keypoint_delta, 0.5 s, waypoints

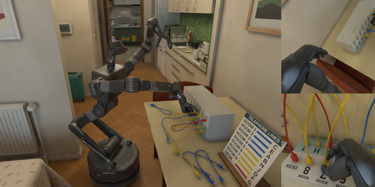R 361 632 1111, 84 16 -52, -15 99 6, 5, tips 18 33 123, 15 61 125, 7 45 63, -10 42 56, -22 41 51. L 188 291 1619, 0 100 0, -91 0 41, 96, tips 15 12 123, 21 -106 124, 4 -106 125, -13 -107 122, -28 -104 102. Base. Camera 1557, -1 40 92, 100 2 0

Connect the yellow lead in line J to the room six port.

R501500500501492500498507501t498494501i499505500m499499510r500498507l501498506 L500499500501501499501501499 B500500500
